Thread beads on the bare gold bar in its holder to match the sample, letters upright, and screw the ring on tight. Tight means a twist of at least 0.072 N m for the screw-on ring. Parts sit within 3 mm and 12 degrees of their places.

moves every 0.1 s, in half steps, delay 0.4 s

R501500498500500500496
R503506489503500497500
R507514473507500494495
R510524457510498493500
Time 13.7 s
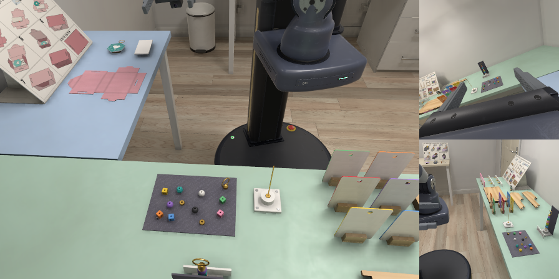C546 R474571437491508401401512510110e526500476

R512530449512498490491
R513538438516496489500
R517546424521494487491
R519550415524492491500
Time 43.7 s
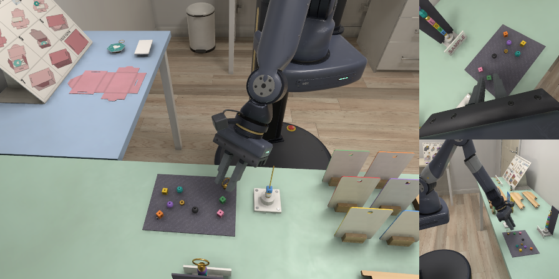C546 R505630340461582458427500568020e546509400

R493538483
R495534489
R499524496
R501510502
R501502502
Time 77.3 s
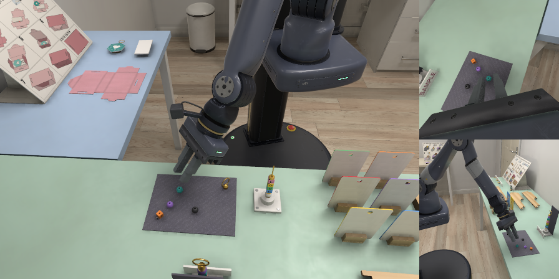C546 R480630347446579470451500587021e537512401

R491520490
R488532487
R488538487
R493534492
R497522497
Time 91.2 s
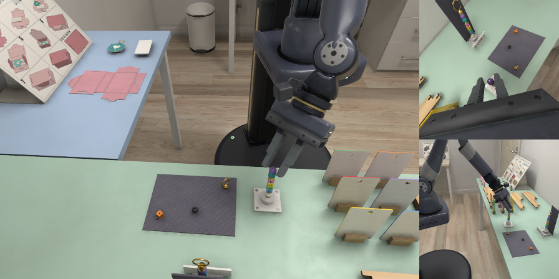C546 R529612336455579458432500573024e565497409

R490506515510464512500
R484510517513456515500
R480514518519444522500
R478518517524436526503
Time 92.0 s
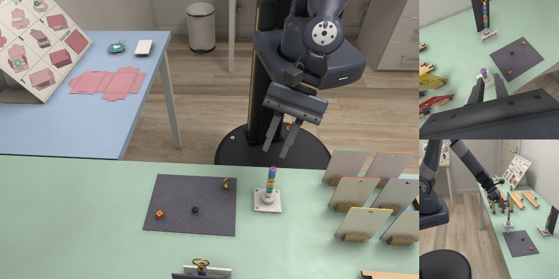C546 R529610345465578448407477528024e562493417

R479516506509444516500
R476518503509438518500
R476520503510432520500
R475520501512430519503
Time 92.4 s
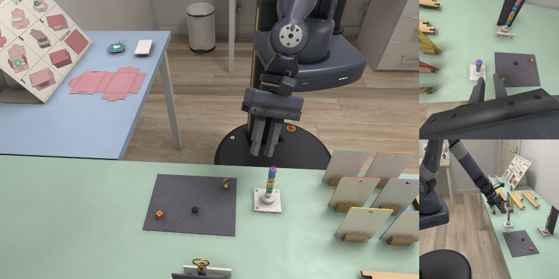C546 R524615347482582445409465478022e553495418

R475520501512428519497
R475520499514428521500
R475520499516428520495
R477520499519428522500
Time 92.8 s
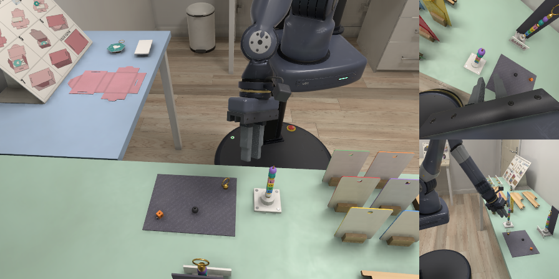C546 R519619348496584446436457437022e545499415

R479520498521430523500
R480518497526430524500
R482518497528430523500
R484518496528436523503
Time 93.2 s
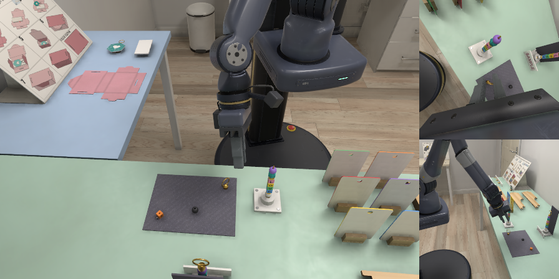C546 R513623348509591459486460409018e539504411

R487518498528444523500
R491514498522458517497
R496508499514474511500
R498504501508490506500
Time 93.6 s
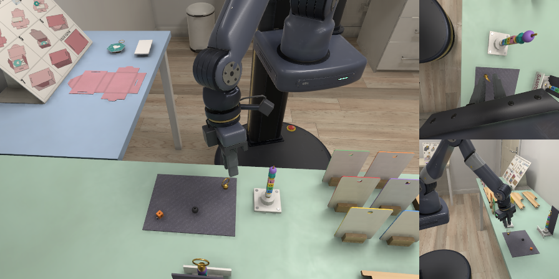C546 R509628347508598482541481411018e538510403

hold
hold
hold
hold
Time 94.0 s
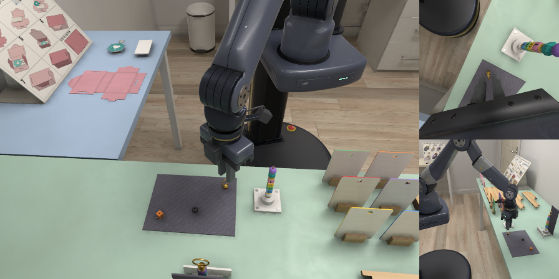C546 R507630346500600498565499424016e539514399

R502506501
R502516501498500499500
R502526501
R501528502500500500500
R501524502
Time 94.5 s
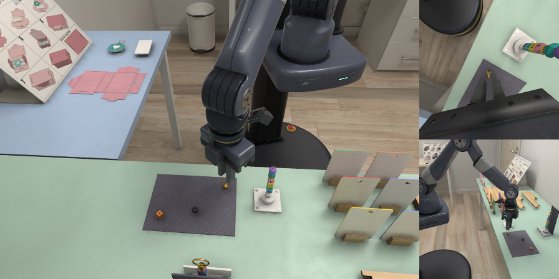C546 R507631346499600499565500424016e539514398

R501518502
R501510502
hold
hold
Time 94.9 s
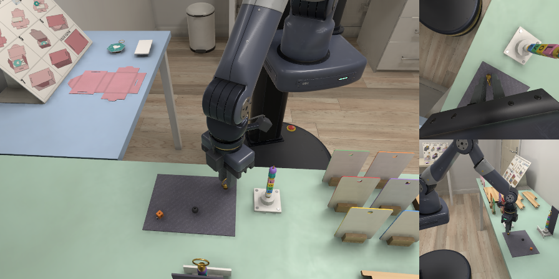C546 R507636346500600498565499424016e538516397

R500498500500500500484
hold
R501500502
hold
hold
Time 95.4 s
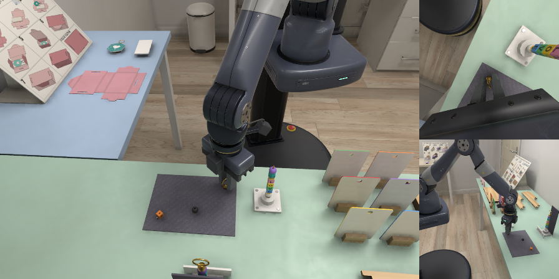C546 R507638346500600498565499424016e537518396

hold
hold
hold
R501486502500498500500
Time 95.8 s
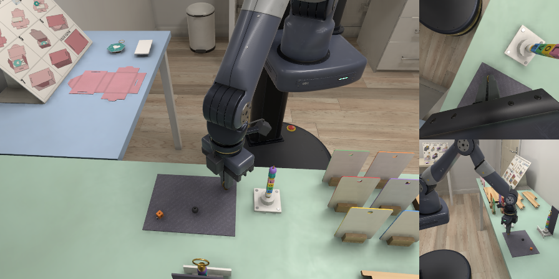C546 R507638346500600498565499424002e537518396

R501470502498490501500
R502448499498468501500
R508432498499446502500
R515422494499432502500
R522424491499428502500
R530428489501424502500
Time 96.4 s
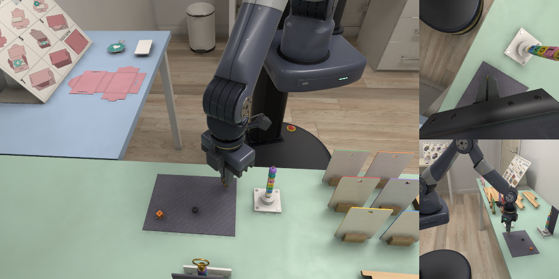C546 R507634346500600498570498428002e538516397

R538432487501422502500
R545440483501424502500
R552448478500424500500
R555460475502428499500
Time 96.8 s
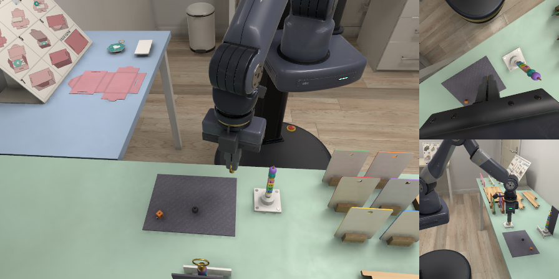C546 R512616344499600496598500479002e545506404

R554474478502436499500
R545490483504454499500
R531500487504472499500
R515504494502486499500
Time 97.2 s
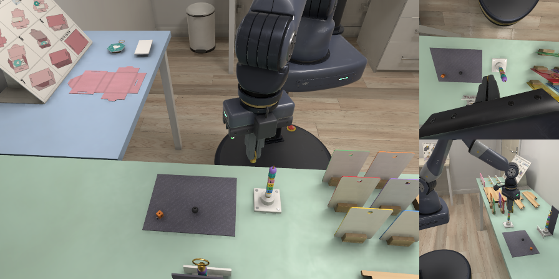C546 R523605340500600497594501535002e552502406

hold
hold
hold
R499502504
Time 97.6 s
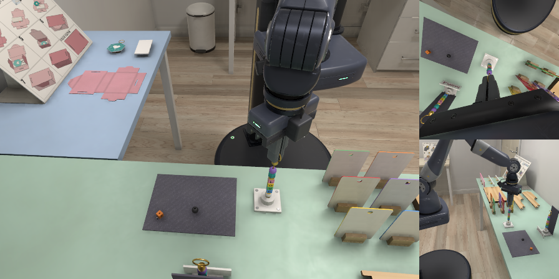C546 R530604336500600499582500557002e555502404

R497504505
R497504505
R499504502
R499504502
R501504502
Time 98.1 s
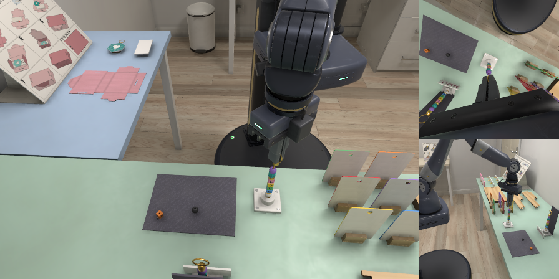C546 R530604337500600499582500557002e555502405

R501506502
R500506500
R500506500
R501506502
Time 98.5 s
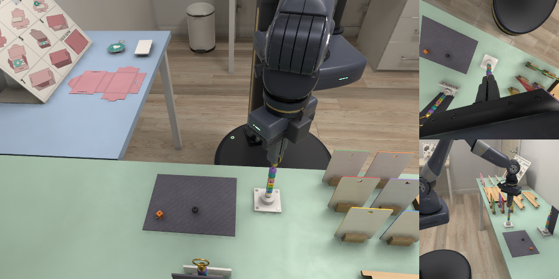C546 R529606337500600499582500557002e554503404

R501506502
R501504502
hold
hold
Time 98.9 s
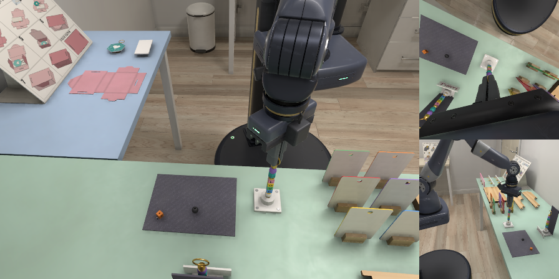C546 R529607337500600499582500557002e554503403

R502504501499544498508
R502504501499586498500
R502504501500602500500
R502504501502604499500
R504504501502606499500
